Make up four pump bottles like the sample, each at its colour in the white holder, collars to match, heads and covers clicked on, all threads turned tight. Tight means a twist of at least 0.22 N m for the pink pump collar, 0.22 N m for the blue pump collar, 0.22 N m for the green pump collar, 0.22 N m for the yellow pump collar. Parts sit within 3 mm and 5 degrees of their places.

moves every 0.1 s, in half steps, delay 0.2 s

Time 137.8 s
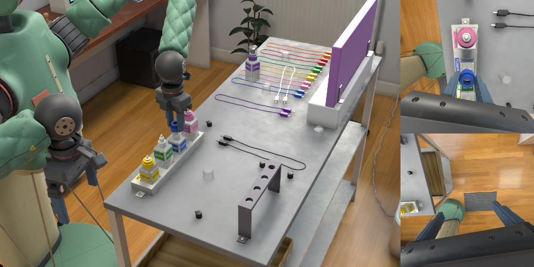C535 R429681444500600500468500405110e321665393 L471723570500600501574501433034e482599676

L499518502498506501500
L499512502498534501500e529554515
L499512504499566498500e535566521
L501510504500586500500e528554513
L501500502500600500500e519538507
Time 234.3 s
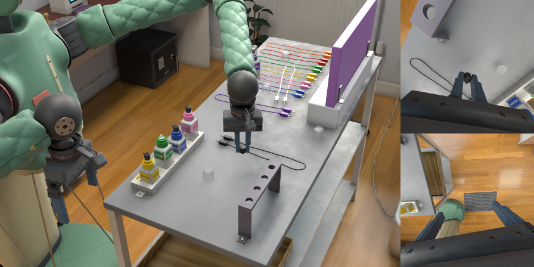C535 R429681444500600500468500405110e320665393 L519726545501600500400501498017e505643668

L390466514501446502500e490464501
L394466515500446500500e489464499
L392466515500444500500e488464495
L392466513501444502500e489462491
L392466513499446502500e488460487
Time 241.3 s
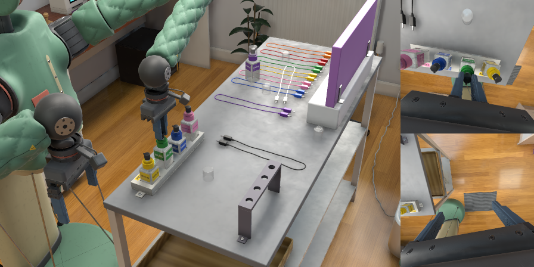C535 R429681444500600500468500405110e320665393 L462717552500600500448500415017e498622667

hold
hold
L499504502
L499508502500500500516
L499506502
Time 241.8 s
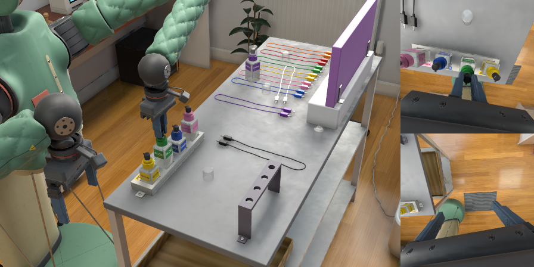C535 R429681444500600500468500405110e320665393 L461715552500600500448500415017e497621667

hold
hold
L499496502
L499488502
L501476502499500498518
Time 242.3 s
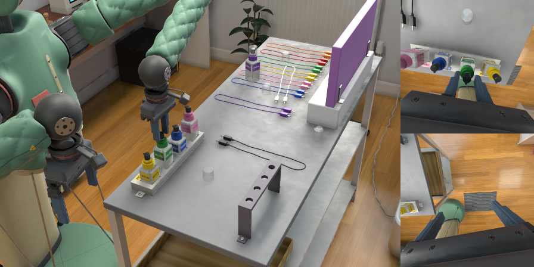C535 R429681444500600500468500405110e320665393 L461717552500600500448500415033e498622667

L510460499e492484502
L525454493500500500500e492486502
L551484484e505510495
L575524477e518534483
L583552477e525546477
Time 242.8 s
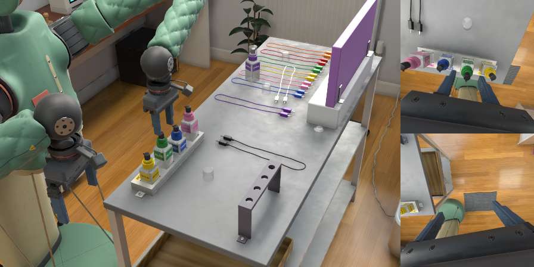C535 R429681444500600500468500405110e320665393 L466709551500600500448500415051e496619668

L581566478e527552470
L569572479e526552468
L561572481e524550468
L552566486e521548471
L539556489e516540477
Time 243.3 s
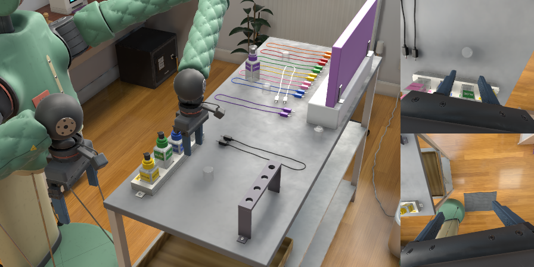C535 R429681444500600500468500405110e321665393 L487726544499600500448500415051e501629664

L525542493
L516524498
L504508501
L499500502
hold
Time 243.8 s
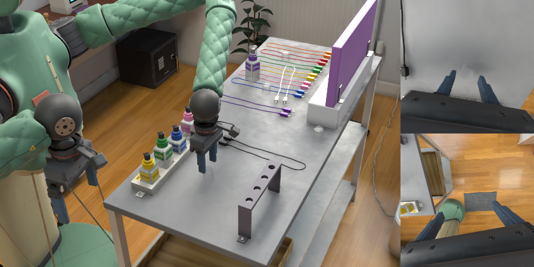C535 R429681444500600500468500405110e320665393 L496738541500600500448500415051e504638659

hold
L501506502
L501514502
L499526502
L499534502
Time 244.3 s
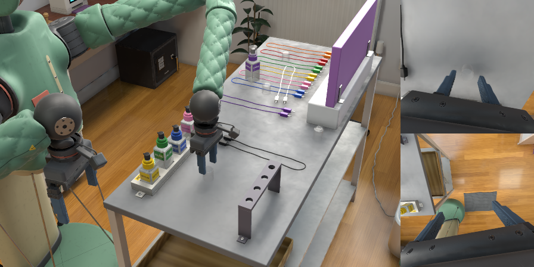C535 R429681444500600500468500405110e320665393 L496739541500600500448500415051e505639659

L499530502
L499518502500500500473
L499508502
hold
hold
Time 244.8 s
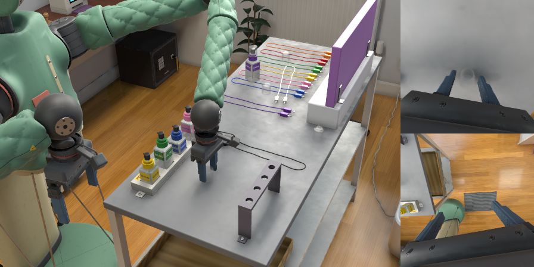C535 R429681444500600500468500405110e320665393 L496747541500600500448500415051e506643658

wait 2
L498496501
L498484501e500494492
L499468502e497484497
L493444504e493474504
L483422507e490466509
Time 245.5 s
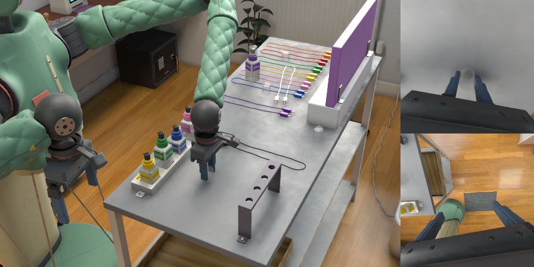C535 R429681444500600500468500405110e320665393 L496746541500600500448500415033e506642657

L464406514e485458514
L448402521e482454517
L436408522e480454518
L430414524e480454516
L432428525e483462513
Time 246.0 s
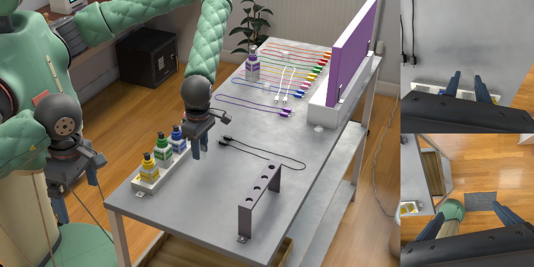C535 R429681444500600500468500405110e320665393 L489725543500600500448500415033e502631663

L434440525e484468511
L439456521
L445468519
L453480517
L463492515
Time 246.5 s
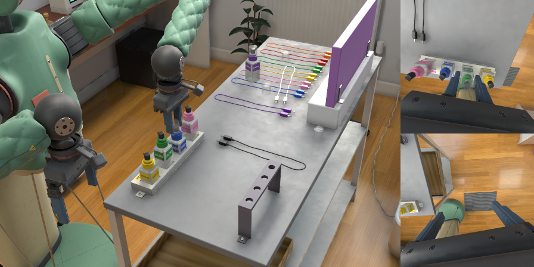C535 R429681444500600500468500405110e320665393 L470707549500600500448500415033e496619669

L475498509
L485500506
L491500505
hold
hold
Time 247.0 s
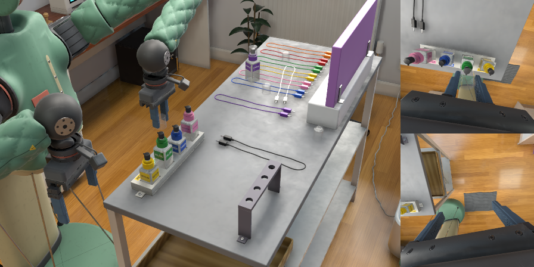C535 R429681444500600500468500405110e321665393 L462705552500600500448500415033e495617669

hold
L499508504
L499520504e507510490
L501528502e509512487
L499530502
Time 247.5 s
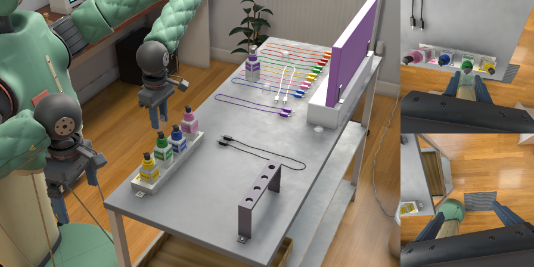C535 R429681444500600500468500405110e321665393 L461707552500600500448500415033e495617669

L499530502
L499528502
L497528503
L499526502
L499524502
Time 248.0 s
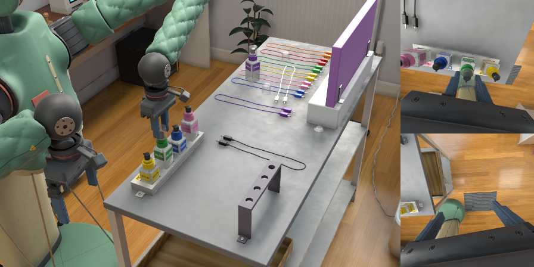C535 R429681444500600500468500405110e321665393 L462715552500600500448500415033e497621667

L499522502
L499522502
hold
L499512502
L499502502e502500493
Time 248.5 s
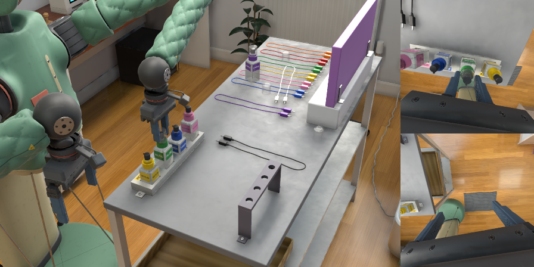C535 R429681444500600500468500405110e321665393 L461718552500600500448500415033e498623666

L499492502
L497484503
L497482503
hold
hold
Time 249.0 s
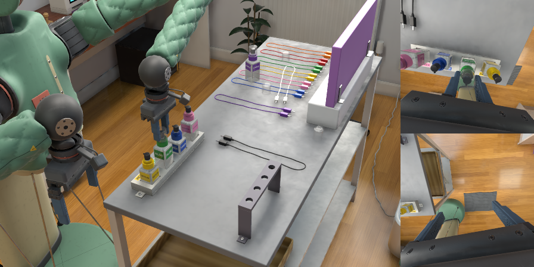C535 R429681444500600500468500405110e321665393 L462716552500600500448500415033e497622666

hold
L499502502
L499506502
L499508502
L499506502500500500516
L499502502
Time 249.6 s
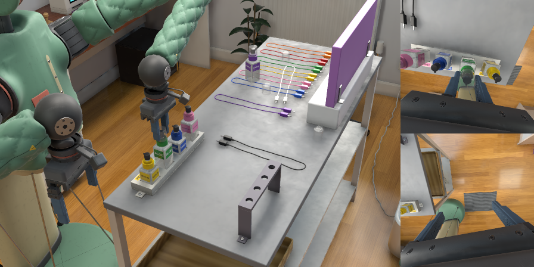C535 R429681444500600500468500405110e320665393 L461717552500600500448500415033e497622666

hold
hold
L499496502
L499486502
L501470504
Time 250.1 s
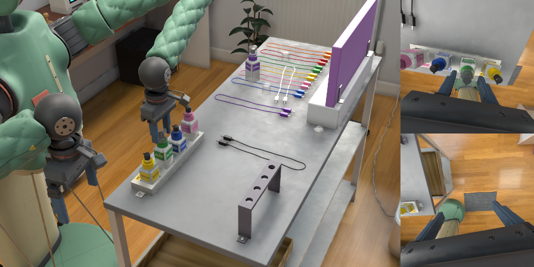C535 R429681444500600500468500405110e320665393 L461718552500600500448500415049e498622666

L508452506500502500500
L524440510500506500503e488486524
L560446521498512501500e485494544
L592462531500518500500e493516556
L607470535500520500500e498530552
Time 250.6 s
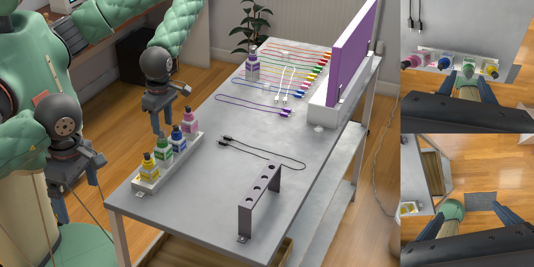C535 R429681444500600500468500405110e321665393 L464708553500600500446500416049e495619671

L609476534499522498500e500530544
L610478536499522498500e499530535
L608480537499522498500e498526532
L610480536499522498500
L609480534502522499500
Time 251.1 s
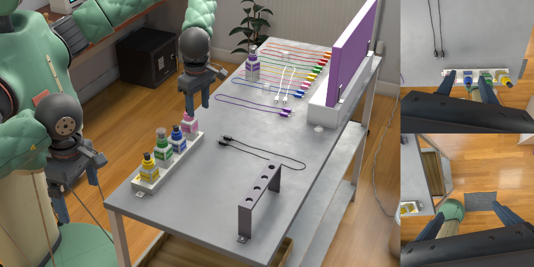C535 R429681444500600500468500405110e320665393 L493701561500600500431499428052e493624686

L612482535502522499500e506522507
L612484535499522498500e505518503
L612484537499522498500e508518498
L608484537499522498500e510520493
L609484534499522498500e513518486
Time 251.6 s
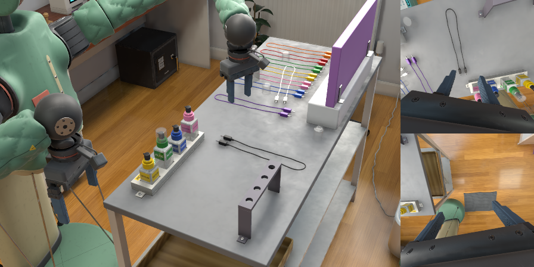C535 R429681444500600500468500405110e320665393 L524696571499600500417499444052e493630693

L612486535499522498500e516518477
L609486534499522498500e519520472
L612486535501524498500e520518467
L610490536501522498500e522514459
L609492534499522498500e523518454
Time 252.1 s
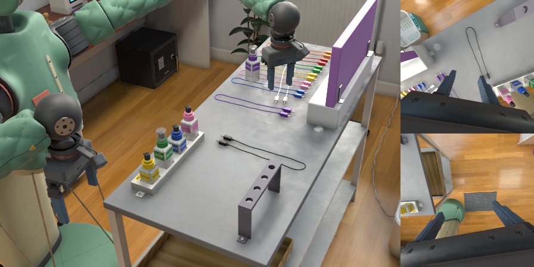C535 R429681444500600500468500405110e320665393 L555692580499600499407499463052e495634692

L607496533499522498500e525524449
L595506530499520498500e525522447
L557534517499512498500
L521562507
L501574502
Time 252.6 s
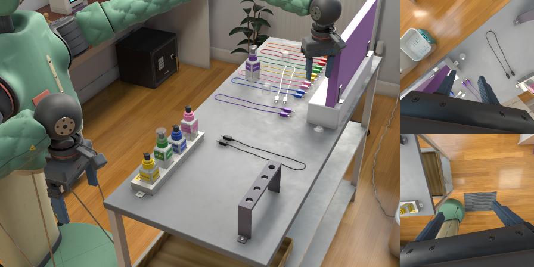C535 R429681444500600500468500405110e320665393 L585692589499600500401499483052e499638683

L499574502e513536488
L496578501e513536486
L498576501e514540484
L499578502e514542484
L499572502e514542484
